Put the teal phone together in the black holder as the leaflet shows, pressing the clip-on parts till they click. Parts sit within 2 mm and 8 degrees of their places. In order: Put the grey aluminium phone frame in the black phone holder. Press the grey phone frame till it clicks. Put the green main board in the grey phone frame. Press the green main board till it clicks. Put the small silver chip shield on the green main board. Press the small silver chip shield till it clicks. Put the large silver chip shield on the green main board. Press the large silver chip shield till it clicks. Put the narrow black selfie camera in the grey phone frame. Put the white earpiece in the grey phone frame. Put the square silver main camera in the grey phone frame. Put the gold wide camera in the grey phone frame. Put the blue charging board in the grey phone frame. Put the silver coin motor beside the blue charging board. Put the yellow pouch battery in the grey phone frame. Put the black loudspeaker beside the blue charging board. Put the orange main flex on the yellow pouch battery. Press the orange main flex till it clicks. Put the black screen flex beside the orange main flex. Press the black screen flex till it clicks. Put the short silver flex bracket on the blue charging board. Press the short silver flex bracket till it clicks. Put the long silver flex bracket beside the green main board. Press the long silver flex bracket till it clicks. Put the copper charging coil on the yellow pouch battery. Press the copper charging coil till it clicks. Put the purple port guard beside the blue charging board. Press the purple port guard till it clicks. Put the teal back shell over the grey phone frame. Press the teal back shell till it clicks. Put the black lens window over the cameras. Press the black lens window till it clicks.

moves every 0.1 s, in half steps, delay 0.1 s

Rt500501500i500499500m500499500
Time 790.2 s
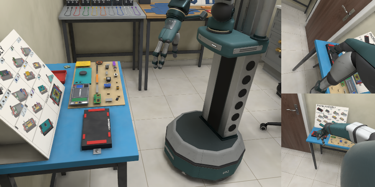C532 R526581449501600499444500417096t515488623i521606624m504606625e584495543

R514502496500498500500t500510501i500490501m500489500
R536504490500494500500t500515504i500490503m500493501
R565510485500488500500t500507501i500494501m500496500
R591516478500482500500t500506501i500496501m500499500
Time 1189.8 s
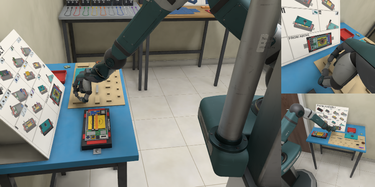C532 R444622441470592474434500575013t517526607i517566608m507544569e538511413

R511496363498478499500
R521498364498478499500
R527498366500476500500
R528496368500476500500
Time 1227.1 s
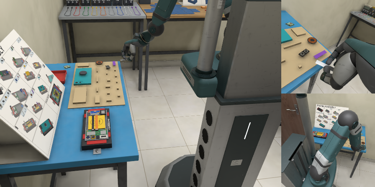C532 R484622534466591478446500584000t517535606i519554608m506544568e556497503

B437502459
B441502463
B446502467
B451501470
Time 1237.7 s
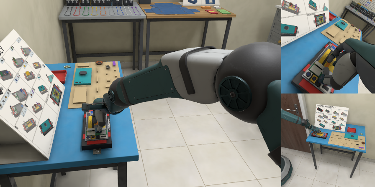C532 R467622405476597495469497595008t517530606i518563608m506543574e538531318

R503484497511462470500
R503486497510466476500
R503490497508474481500
R503492497505484489500
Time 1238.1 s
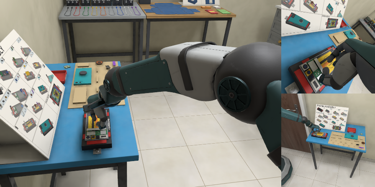C532 R469619404497600499445499583008t517530606i518563608m506543574e537531318

hold
R500500500
hold
hold
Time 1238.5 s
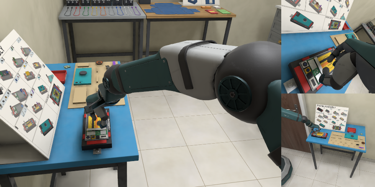C532 R469618404500600500441500581008t517530606i518563608m506543574e537531317

hold
Rt504502501i500503501m500500501
Rt524514502i498520509m499501514
Rt542531495i498549507m497530546
Rt542547482i503563495m497582544
Rt522554470i507553484m499601513
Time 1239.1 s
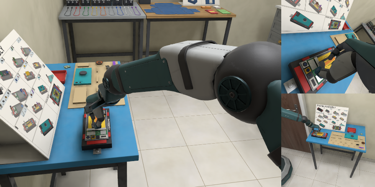C532 R469618404500600500441500581009t541542609i516586618m505546595e537531317

Rt498546470i509531482m501575485
Rt487529480i507513489
Rt493511491i503501499m500507494
Rt496495504i495478518m499479513
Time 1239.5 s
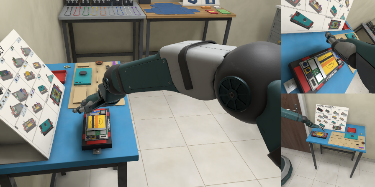C532 R469618404500600500441500581028t562600576i524641600m504646609e537531317

Rt494478512i491445529m499431515
Rt484463513i493420521m501404481
Rt472455503i498434508m503425454
Rt472463495m502467455
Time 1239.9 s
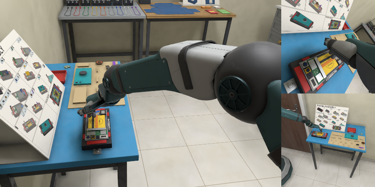C532 R469618404500600500441500581000t550583586i517589628m504577621e537531317

Rt482477496i500487498
Rt490490496m500499493
hold
R500504500t497497498i500495499
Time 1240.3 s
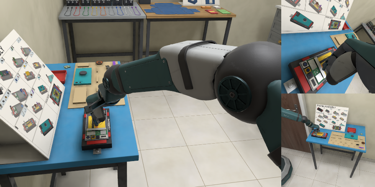C532 R469618404500600500441500581000t524547582i517553626m506544576e537531317

R500510500
R501516498
R501518498
R503518497
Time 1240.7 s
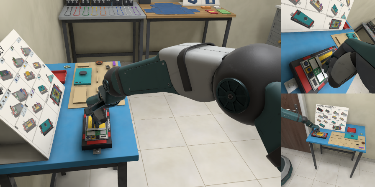C532 R469620404500600500441500581000t521544580i517547624m506544575e537532318

R503518497
R503520497
R503524497
R504524495497500497500
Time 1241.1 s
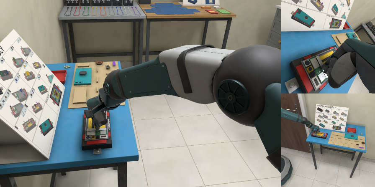C532 R469621404499600501441498581000t521544580i518545624m506544575e537532318

Rt500501500
R503518497i499503501
R503510499i499504501
R500502500
